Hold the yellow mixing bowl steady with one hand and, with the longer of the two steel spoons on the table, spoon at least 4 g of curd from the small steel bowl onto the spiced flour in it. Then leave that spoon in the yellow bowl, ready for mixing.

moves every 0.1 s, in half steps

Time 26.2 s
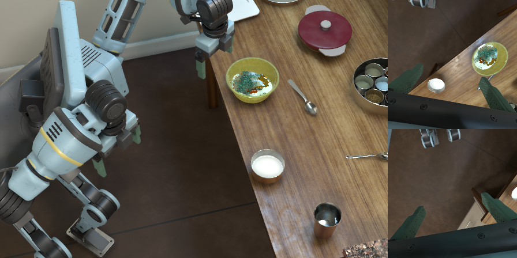C554 R442821466500600500564500577110e385803431 L502837552501600500564500577110e452801608

L500500500500500500460
L503504505500500500460
L508510512498498502460
L519520528495494503460
L530530545493492505462
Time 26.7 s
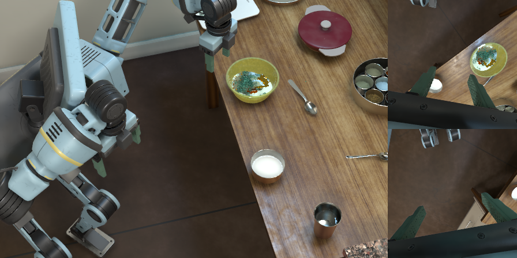C554 R442821466500600500563500577110e385803431 L504839555499600498562502578063e453804611

L537540558491490504500
L544546566491486506500
L545548570491486506500
L545548570491486506500e510548531
L545548570491486506500e509544524
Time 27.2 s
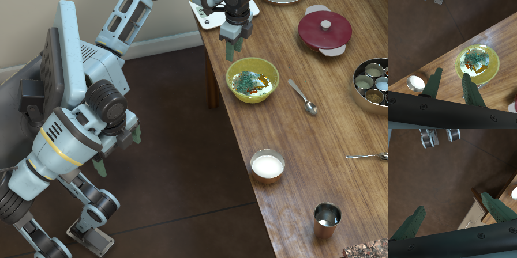C554 R442821466500600500564500577110e385803431 L516851573495599488552513584040e456818620

L545548570491488506500e513544519
L545550570491488506500e515544515
L548550569491486506500e516542509
L546550566489486506500e519540506
L544552566491488504500
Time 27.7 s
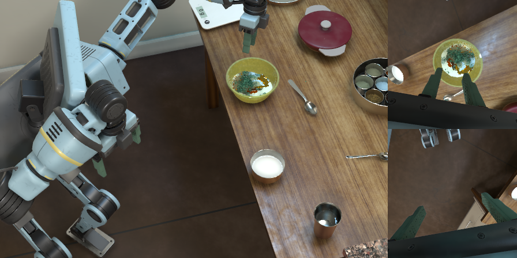C554 R442821466500600500563500577110e385803431 L530866594491597475539526588040e461830624

L542554564491488504500
L539558559491488506500
L535564550493488505500
L527566536495490503500
L517554518
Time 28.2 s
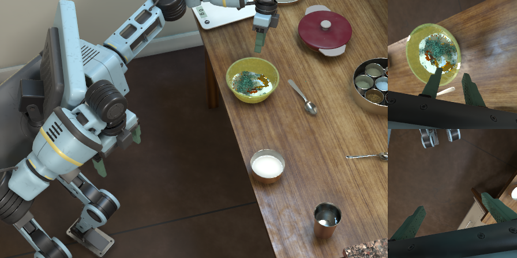C554 R442821466500600500564500577110e385803431 L539883608490594468528534590040e468841622

L505538503500498500500
L501520496500500500500
hold
hold
L500500500
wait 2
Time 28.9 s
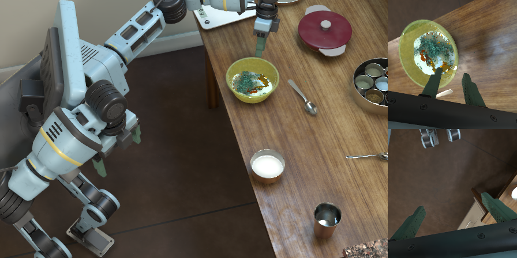C554 R442821466500600500564500577110e385803431 L540887608490594468528534590040e469844623

L500506498
L500514498
L501524496
L499532494
L500534492
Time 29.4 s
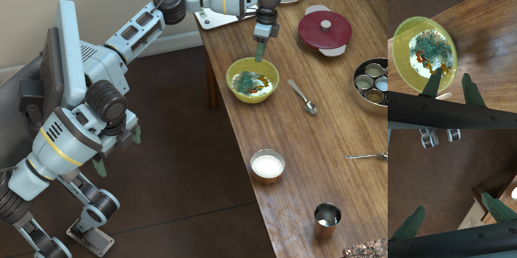C554 R442821466500600500564500577110e385803431 L540893607490594467528534590040e469846623

L498532489
L498528489
L499522494
L499514496
hold
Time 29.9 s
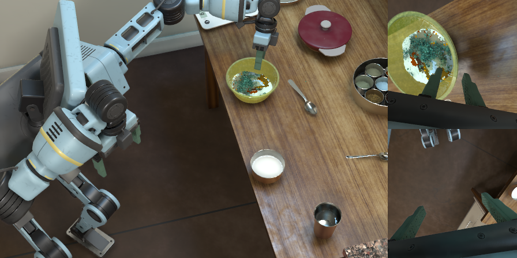C554 R442821466500600500564500577110e385803431 L539899605490594467528534590040e468847624

hold
L500500500500500500492
L500500500
L500500500500500500492
L500500500500500500492
hold
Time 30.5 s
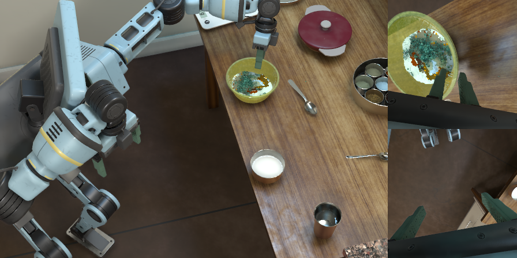C554 R442821466500600500564500577110e385803431 L539899605490594467528534590024e468847624

L500500500500500500492
hold
L500500500500500500493
hold
L500500500500500500496
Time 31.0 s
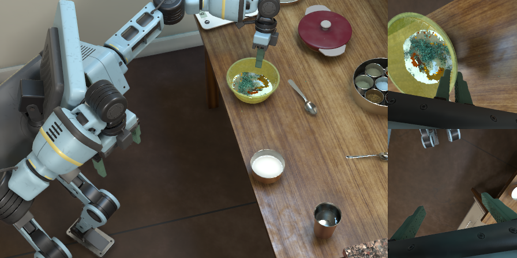C554 R442821466500600500564500577110e385803431 L539899605490594467528534590010e468847624

hold
L500500500500500500496
hold
hold
L500488498
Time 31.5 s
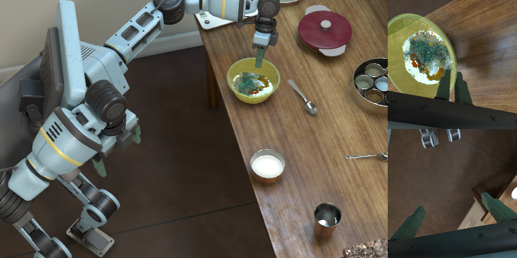C554 R442821466500600500564500577110e385803431 L539899605490594467529534590010e468847624

L501476494
L501458484
L504444470e506490491
L506446450e511486486
L508458430e514480480
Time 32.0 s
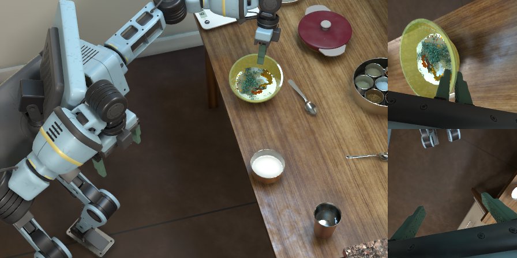C554 R442821466500600500564500577110e385803431 L540888598490594468529534590010e469844622

L510470418e520470473
L513474415498498500500e518460469
L512478419
L509480426
L507486446
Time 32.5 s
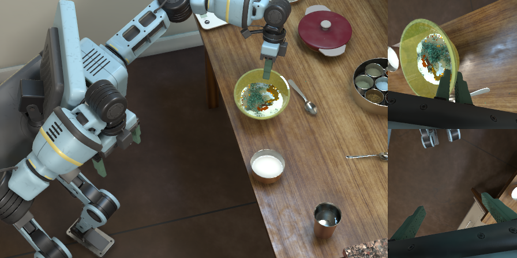C554 R442821466500600500564500577110e385803431 L543882575489594468528534590010e474835614

L505490466
L503494486
hold
L500498500
hold
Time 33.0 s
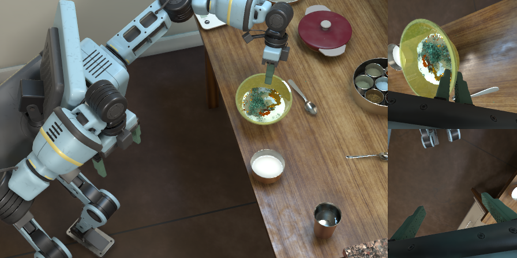C554 R442821466500600500564500577110e385803431 L544880571490594467528534590010e475833612

hold
L500498488496500501500
L504496472491500502500
L507492446483500505500
L507490424476500506500
